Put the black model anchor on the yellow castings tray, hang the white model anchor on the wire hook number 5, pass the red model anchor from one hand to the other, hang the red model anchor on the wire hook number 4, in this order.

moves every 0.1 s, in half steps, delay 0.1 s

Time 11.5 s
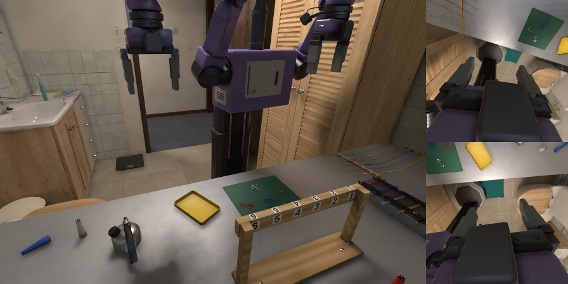C525 R463527383500600500410500456094e516461448 L580519415500600500410500456094e613462492

hold
B501500495
B502500483
B504500466
R496502500 L496500498 B506500449
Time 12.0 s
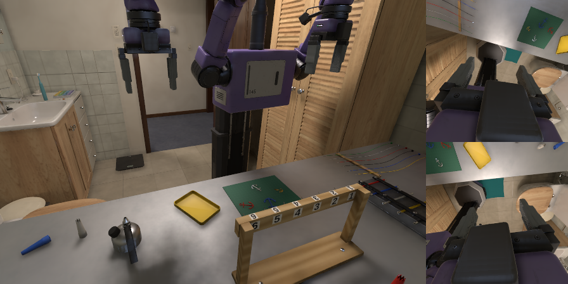C525 R460527385500600500409500458094e515461448 L577519414500600500409500458094e613462491

R494502500 B508500436
B509499429
R496500502 B510499426
B510499429
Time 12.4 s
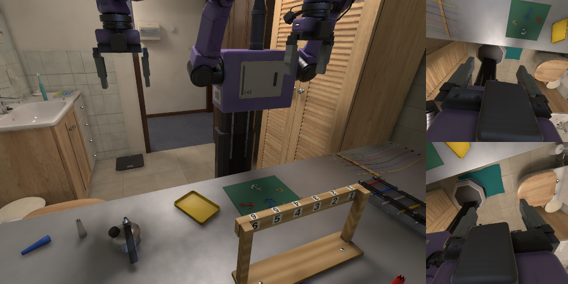C525 R439527399500600500403500475094e505461450 L559519405500600500403500475094e609462476

B508500437
R502500500 B507500449
B505500463
R504498498 B503500480
